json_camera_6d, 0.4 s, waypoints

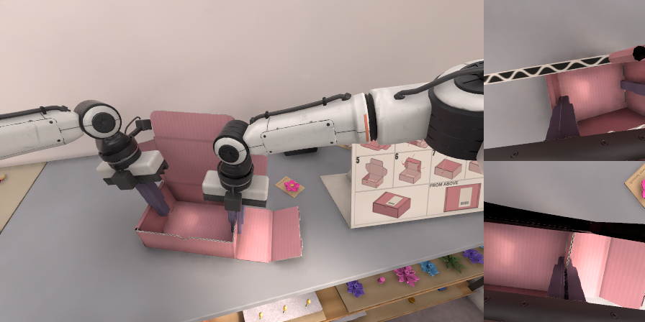R -12 163 551, 0 76 65, 99 10 -11, 3. L -194 121 551, 23 75 62, 96 -9 -25, 0. Base. Camera 497, 0 -76 -65
{"right": {"position": [-0.012, 0.163, 0.551], "rotation": [0.149, -0.646, 0.748, 0.989, 0.096, -0.113], "gripper": 0.003}, "left": {"position": [-0.194, 0.121, 0.551], "rotation": [0.138, -0.653, 0.745, 0.963, -0.086, -0.254], "gripper": 0.000}, "base": [0.000, 0.000, 0.000]}

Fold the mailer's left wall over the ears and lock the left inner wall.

{"right": {"position": [-0.012, 0.176, 0.562], "rotation": [0.138, -0.646, 0.751, 0.990, 0.088, -0.106], "gripper": 0.000}, "left": {"position": [-0.206, 0.123, 0.555], "rotation": [0.133, -0.643, 0.754, 0.990, 0.050, -0.132], "gripper": 0.000}, "base": [0.000, 0.000, 0.001]}
